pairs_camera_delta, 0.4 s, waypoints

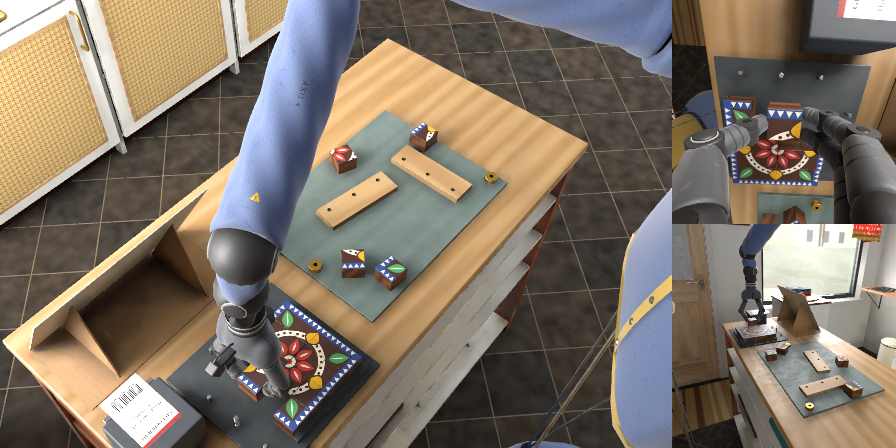R -132 250 1194, -2 61 79, -76 -52 39, 39, tips 0 -31 176, 15 31 178, -15 30 178. Base. Camera 1189, 1 -61 -79

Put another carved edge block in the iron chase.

position x=+0 y=+15 z=+21 grip=-15 thumb thumb_x=+0 thumb_y=+13 thumb_z=-4 index index_x=+0 index_y=-10 index_z=-2 middle middle_x=+0 middle_y=-10 middle_z=-3 | base forward=+0 left=+0 turn_left=+0.0
